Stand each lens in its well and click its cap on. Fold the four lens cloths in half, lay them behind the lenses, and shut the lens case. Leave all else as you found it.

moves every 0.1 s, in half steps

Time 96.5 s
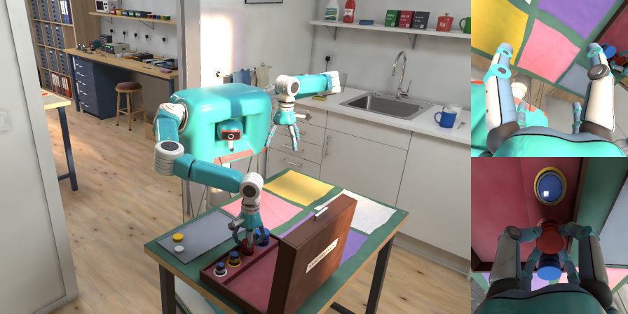C524 R517689514500600500494500600036t500476622i526500622m500526622r477500622e449625537 L548628588500600500551500414126t500573623i573500623m500427623r427500623e597584641

R502500500i465502479m501465479r534502479
R500502502i465502479m501465479r534502479
R500504502i465502479m501465479r534502479
R500504500i465502479m501465479r534502479
Ri465502479m501465479r534502479
R498502500i465502479m501465479r534502479
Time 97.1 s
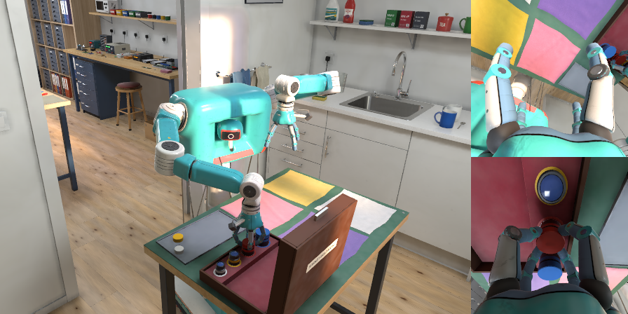C524 R518689513500600500494500600036t500476622i526500622m500526622r477500622e449625537 L548628589500600500551500414126t500573623i573500623m500427623r427500623e597584641

R496500499i465502479m501465479r534502479
Ri465502479m501465479r534502479
R496500499i465502479m501465479r534502479
R494498499i465502478m501465478r534502479
R494500501i465502478m501465478r534502479
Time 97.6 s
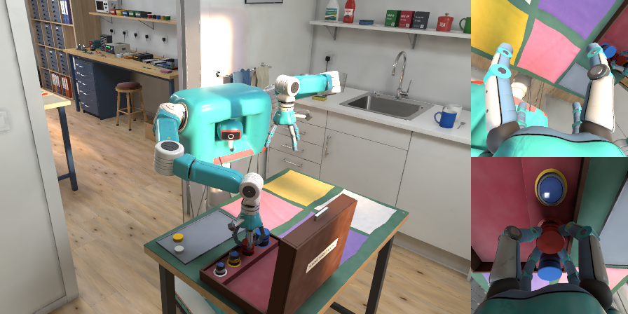C524 R517689513500600500494500600036t500476622i526500622m500526622r477500622e449625537 L548628588500600500551500414126t500573623i573500623m500427623r427500623e597584641

R496504501i465502479m501465479r534502479
Ri465502479m501465479r534502479
R496504501i465502479m501465479r534502479
Ri465502479m501465478r534502479
R494502501i465502479m501465478r534502479
R493502504i465502479m501465479r534502479
Ri465502479m501465479r534502479
